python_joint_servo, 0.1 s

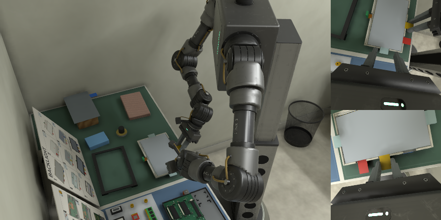R joints 30 4 -118 93 25 -77 -109, 262 68 27, 46 21 -86, 43 -90 1, 27. L joints 1 61 -56 118 -22 -22 -148, 282 242 94, 25 -54 -80, -90 -43 0, 46. Torso joints 942. Base. Camera 275 1217 1244, 4 -76 -65, -100 -4 -1
right.servo_j([0.530, 0.068, -2.060, 1.631, 0.430, -1.339, -1.908])
right.gripper.move(0.027)
left.servo_j([0.020, 1.060, -0.977, 2.060, -0.379, -0.379, -2.575])
left.gripper.move(0.046)
torso.move(0.942)
base.move(0.000, 0.000, 0.000)

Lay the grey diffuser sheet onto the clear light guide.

right.servo_j([0.520, 0.069, -2.040, 1.629, 0.420, -1.342, -1.911])
right.gripper.move(0.000)
left.servo_j([0.020, 1.060, -0.977, 2.060, -0.379, -0.378, -2.575])
